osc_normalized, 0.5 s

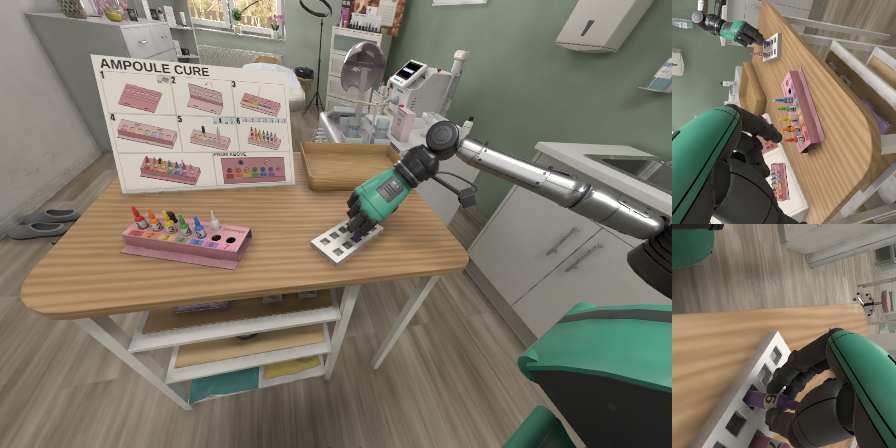R 475 -310 877, 44 4 -90, -33 94 -12, 9, tips 15 34 124, 24 58 126, 6 57 125, -10 40 62, -21 39 56. L 540 314 1008, 60 -20 -78, 32 95 0, 61, tips 15 5 124, 15 -99 126, 6 -44 74, -10 -40 66, -21 -39 60. Base. Head -30 28. Camera 188 -45 1199, 63 -44 -65, -48 -87 12

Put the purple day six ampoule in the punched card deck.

[0.113, 0.315, 0.278, 0.008, 0.010, 0.076, 1.00, 0.004, 0.007, -0.003, 0.000, 0.000, 0.000, 0.000, 0.000, 0.000, 0.001, 0.005, -0.016, -0.006, 0.007, -0.016, 0.000, 0.000, 0.000, 0.000, 0.000, 0.000, -0.28, 0.000, 0.000, 0.000, 0.000, 0.000, 0.000, 0.000, 0.000, 0.000, 0.000, 0.000, 0.000, 0.000, 0.000, 0.000, 0.000, 0.000, 0.000, 0.000, 0.000]
